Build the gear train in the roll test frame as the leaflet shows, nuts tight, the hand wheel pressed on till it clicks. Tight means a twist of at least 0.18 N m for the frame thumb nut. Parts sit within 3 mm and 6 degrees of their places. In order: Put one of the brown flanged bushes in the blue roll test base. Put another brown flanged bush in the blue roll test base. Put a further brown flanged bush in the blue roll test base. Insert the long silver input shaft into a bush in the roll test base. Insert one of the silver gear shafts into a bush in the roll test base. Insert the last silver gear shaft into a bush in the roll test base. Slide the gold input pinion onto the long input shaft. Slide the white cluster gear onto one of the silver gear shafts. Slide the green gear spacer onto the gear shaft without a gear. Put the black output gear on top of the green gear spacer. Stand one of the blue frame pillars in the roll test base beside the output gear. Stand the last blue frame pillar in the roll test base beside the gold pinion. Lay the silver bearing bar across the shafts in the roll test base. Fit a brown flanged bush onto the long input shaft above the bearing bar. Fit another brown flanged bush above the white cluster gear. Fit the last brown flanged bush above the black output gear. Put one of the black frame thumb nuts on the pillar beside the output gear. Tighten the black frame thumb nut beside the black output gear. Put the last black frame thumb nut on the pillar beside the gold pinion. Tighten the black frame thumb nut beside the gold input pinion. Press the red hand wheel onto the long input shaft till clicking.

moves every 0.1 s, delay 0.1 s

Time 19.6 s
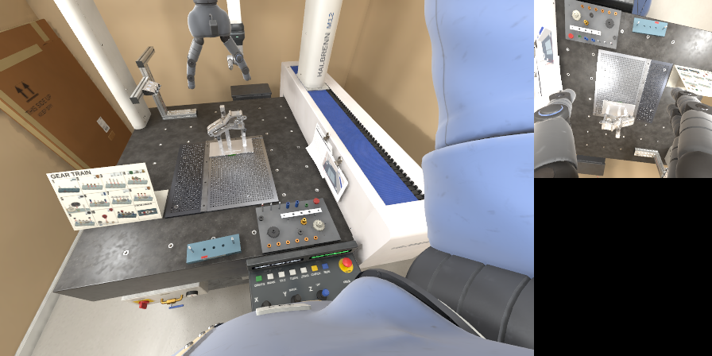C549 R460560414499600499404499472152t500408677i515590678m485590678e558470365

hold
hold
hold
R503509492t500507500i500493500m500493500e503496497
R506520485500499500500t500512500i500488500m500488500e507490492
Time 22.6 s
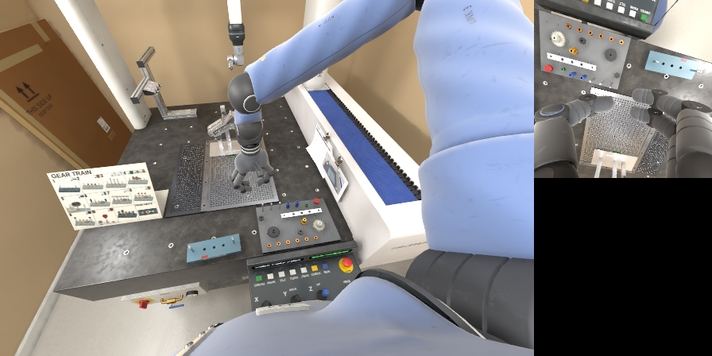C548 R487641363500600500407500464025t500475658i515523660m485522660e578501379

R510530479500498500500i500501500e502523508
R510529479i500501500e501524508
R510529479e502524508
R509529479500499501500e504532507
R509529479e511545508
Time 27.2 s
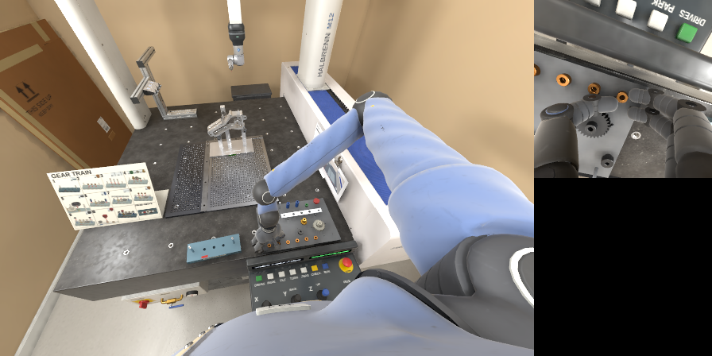C548 R500715337500600500409500459013t500482658i515517660m485517660e580575386

Rt500503500i500495500m500495500
Rt500499500i500499500m500495500
Ri500500499m500495500
Rm500495500
Rt500502499i500498499m500500499
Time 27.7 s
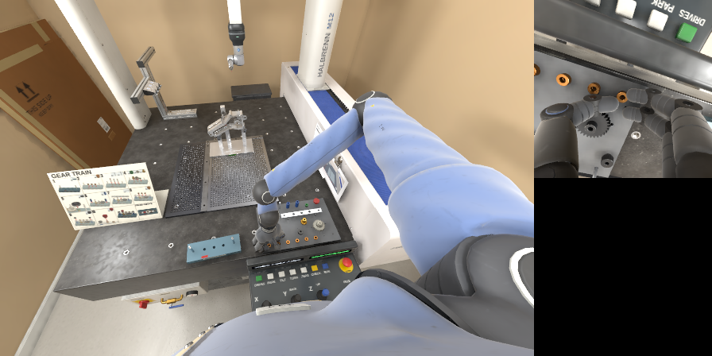C548 R500715338500600500409500459008t500482659i515514660m485509660e580575386

Rt500504499i500496499m500500499
hold
hold
R499495499
R499490499
R499482499t500504499i500495498m500499500
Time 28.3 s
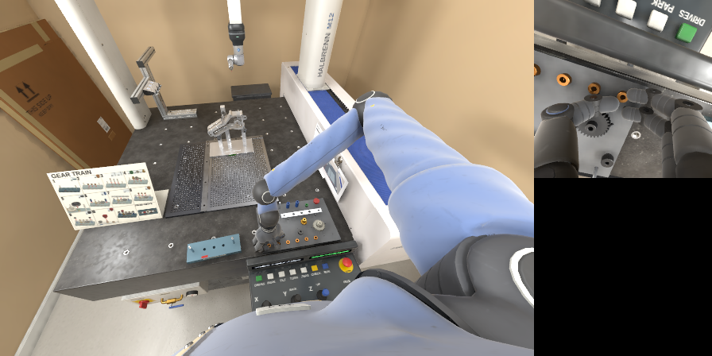C548 R500714337500600500409500459007t500483659i515515661m485509659e580575386

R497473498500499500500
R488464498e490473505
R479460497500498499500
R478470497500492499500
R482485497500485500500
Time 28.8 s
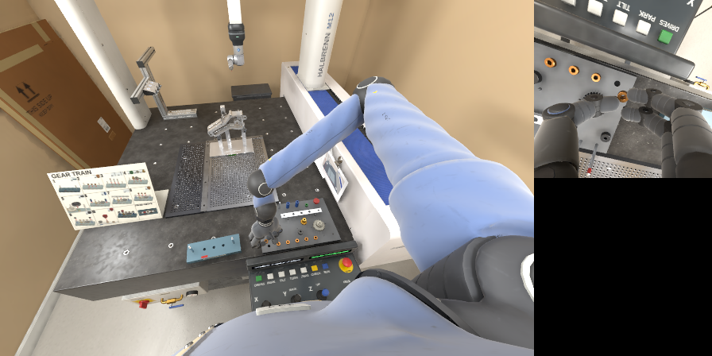C548 R495699337500600500410500457006t500483659i515515661m485508659e575564389

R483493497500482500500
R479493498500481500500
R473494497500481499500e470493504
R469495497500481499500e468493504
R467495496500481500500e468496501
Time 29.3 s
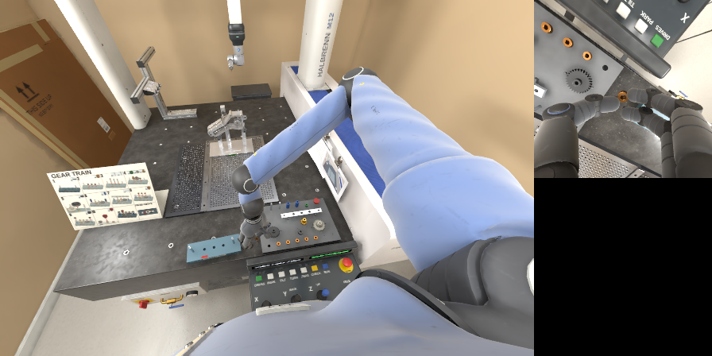C549 R485694336500600500427500431006t500483659i515515661m485508659e563560390

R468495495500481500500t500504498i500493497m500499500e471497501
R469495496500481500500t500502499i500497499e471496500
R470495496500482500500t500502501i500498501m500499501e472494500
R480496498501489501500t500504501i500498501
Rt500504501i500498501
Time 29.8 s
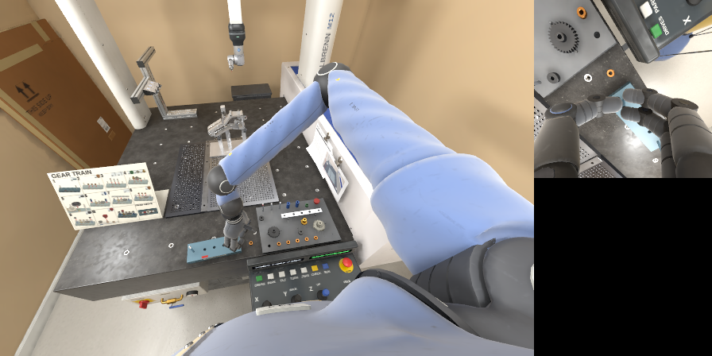C548 R468692335500600500455500410000t500488658i515509659m485507659e545557391

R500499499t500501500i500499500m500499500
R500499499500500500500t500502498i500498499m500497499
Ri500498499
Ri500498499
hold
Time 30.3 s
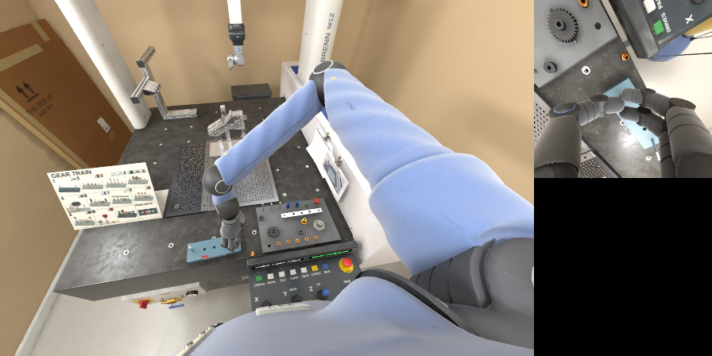C549 R466691335500600500459500409000t500491658i515506659m485505659e543557391

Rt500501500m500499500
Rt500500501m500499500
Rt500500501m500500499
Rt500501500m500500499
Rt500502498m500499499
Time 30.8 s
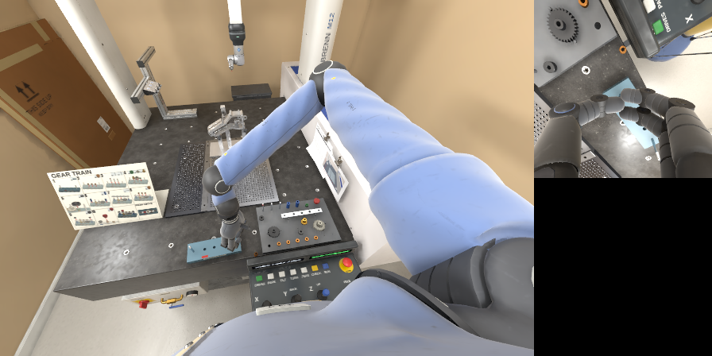C548 R466691335500600500459500409000t500491658i515506659m485505659e543557391

R500497498500501500500t500501499m500499500
R501491498500504499500t500497499i500504500m500504500
R504489498500508499500t500491502i500510501m500510501
R507493496500513498500t500489502i500513501m500513501
R509498496501517497500t500491501
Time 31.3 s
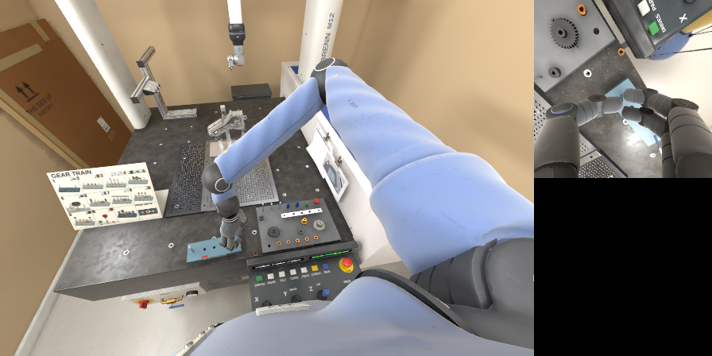C548 R468689335501600500451500413003t500486658i515512660m485511660e544555391

R508499496501519497500
R508499496501519497500
R509499496501519497500e501500500
R509499496501519497500
R509500496502518497500
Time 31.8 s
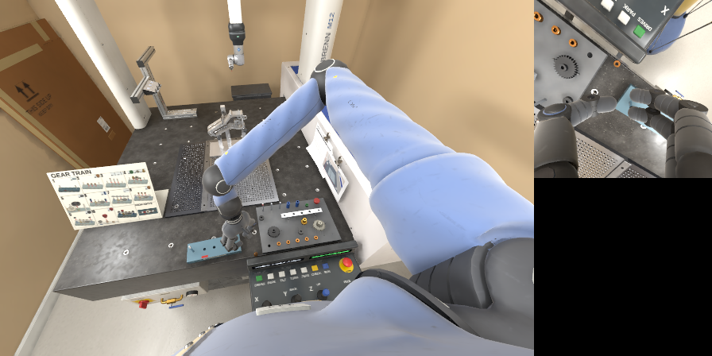C548 R473688333506600500424505435018t500479659i515519660m485519660e544555391

R509500496502518497500
R508501496502519497500
R507501496502519497500
R507502496502518497500e498500500
R506502497502518497500e491487500
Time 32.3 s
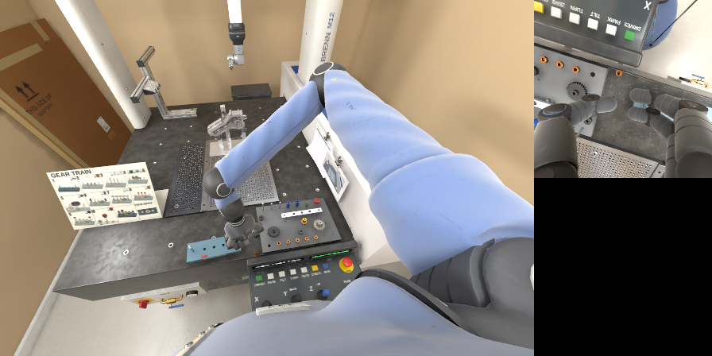C548 R478689332511599501407510465018t500479659i515519660m485519660e543557391

R506502497503519497500e488484500
R506502497503519498500e493493501
R506504497503518498500
R506505498503517498500
R506506497502515498500
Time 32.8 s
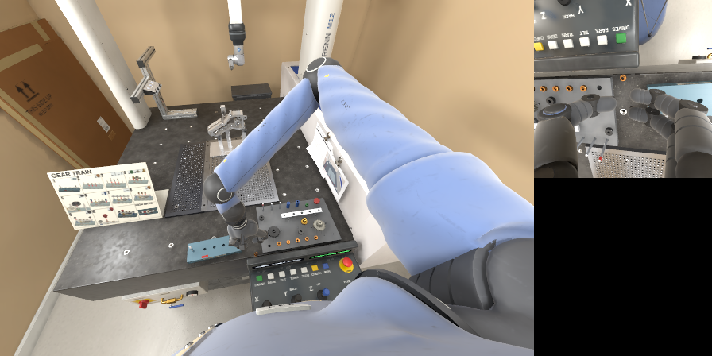C548 R482691331515599501401516500018t500479659i515519660m485519660e539554391

R508512496502510498500
R509521496501505499500
R507529496e506523499
R504533497e501525497
R501530499
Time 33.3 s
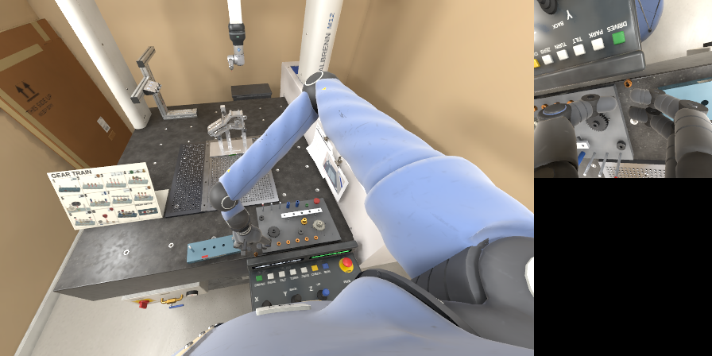C548 R486703330518598501402518512018t500479659i515519660m485519660e539563390

R499524499
R499516499
hold
hold
hold
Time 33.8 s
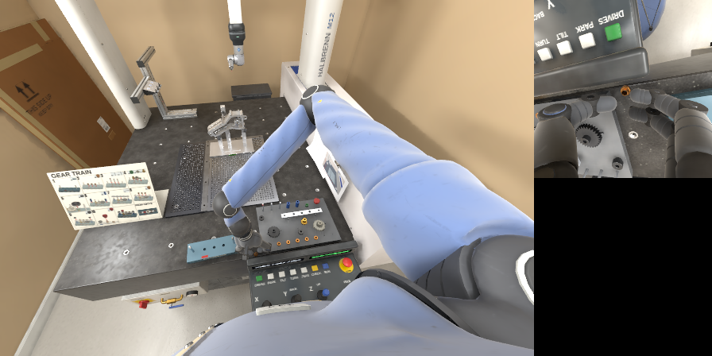C549 R486712330518598501402518512018t500479659i515519660m485519660e539572389

R500499498
hold
hold
R499499499
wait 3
R499501499
R499503499
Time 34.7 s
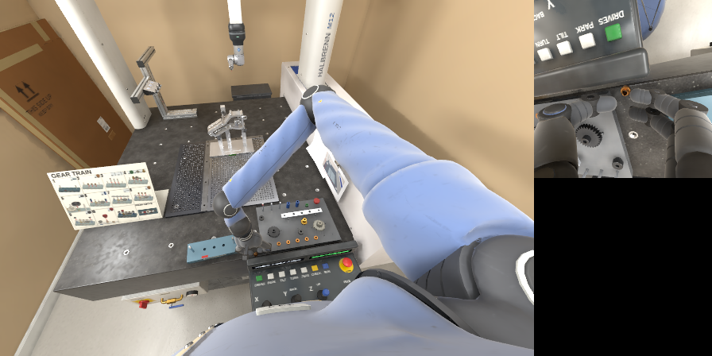C548 R486712330518598501402517512018t500479659i515519660m485519660e539572389

R499505499
R499505499
R499504499
R499503499
R500503499
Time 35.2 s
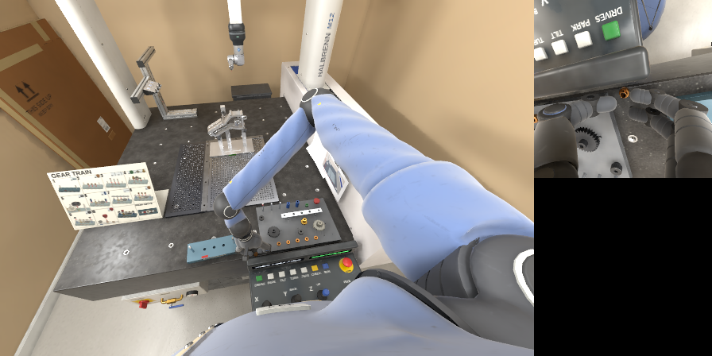C548 R486715330518598501402517512018t500479659i515519660m485519660e539574389

R500503499
R499503499
R499502499
hold
hold
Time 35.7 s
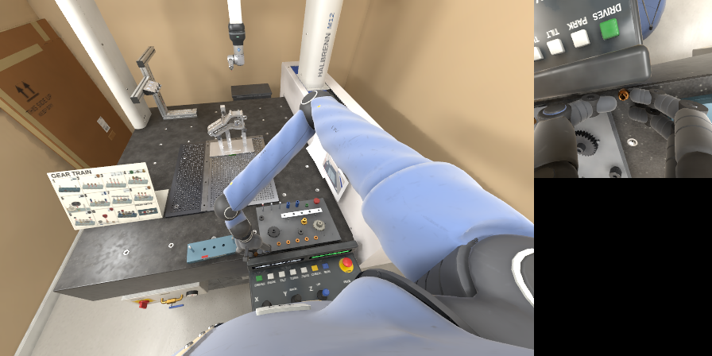C548 R486717330518598501402517512018t500479659i515519660m485519660e539576388

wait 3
Rt500506500i500495500m500495500
hold
Rt500505500i500495500m500495500
Rt500504500i500495500m500495500
Rt500503500i500495500m500495500
Rt500503500i500495500m500495500
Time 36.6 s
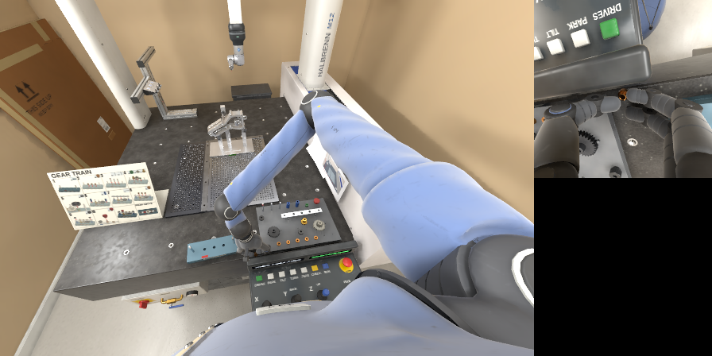C548 R486717330518598501402517512006t500485659i515514660m485513660e539576388

Rt500500499i500499499m500499499
Rt500502498i500498498m500499499
Rt500503497i500497497m500499498
Ri500497498
Rt500504498i500496498m500498499
